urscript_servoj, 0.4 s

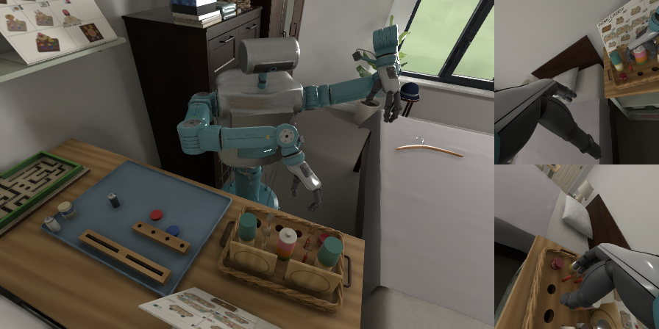R joints 115 16 -86 90 70 -73 49, 595 23 186, 4 -3 -100, 88 47 2, 54, tips 15 12 124, 21 81 126, 4 82 125. L joints 144 65 -71 109 98 -110 46, 431 321 394, 0 0 -100, -100 0 0, 96, tips 15 12 123, 21 -106 124, 4 -106 125. Torso joints 171. Base. Camera 1047 -295 778, -73 20 -66, 23 97 4
servoj([2.0046, 0.2718, -1.4930, 1.5727, 1.2157, -1.2707, 0.8585]) # right
rq_move(111) # right
set_thumb([0.015, 0.012, 0.124]) # right
set_index([0.021, 0.081, 0.126]) # right
set_middle([0.004, 0.082, 0.125]) # right
servoj([2.5150, 1.1379, -1.2368, 1.9103, 1.7156, -1.9131, 0.8013]) # left
rq_move(0) # left
set_thumb([0.015, 0.012, 0.123]) # left
set_index([0.021, -0.106, 0.124]) # left
set_middle([0.004, -0.106, 0.125]) # left
set_torso([0.171])
set_base([0.000, 0.000, 0.0000])

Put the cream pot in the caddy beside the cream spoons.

servoj([2.0328, 0.5915, -1.4549, 1.9158, 1.2672, -1.3418, 0.9148]) # right
servoj([2.5171, 1.1362, -1.2361, 1.9085, 1.7156, -1.9155, 0.8010]) # left
